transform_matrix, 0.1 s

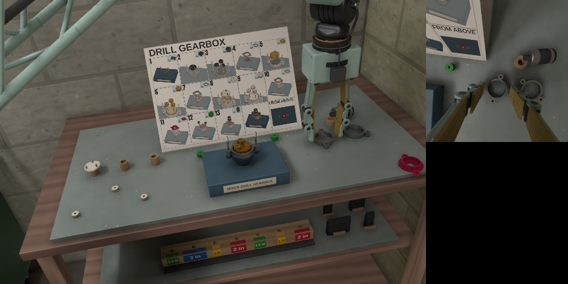R 665 -738 50, 0 0 -100, -1 -100 0, 68. Camera -162 -364 637, 82 -6 -56, -15 -98 -11
matrix: 1.000 -0.013 0.000 0.665 -0.013 -1.000 0.004 -0.738 0.000 -0.004 -1.000 0.050; gripper: 0.068

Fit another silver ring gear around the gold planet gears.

matrix: 1.000 -0.013 0.000 0.665 -0.013 -1.000 -0.001 -0.737 0.000 0.001 -1.000 0.040
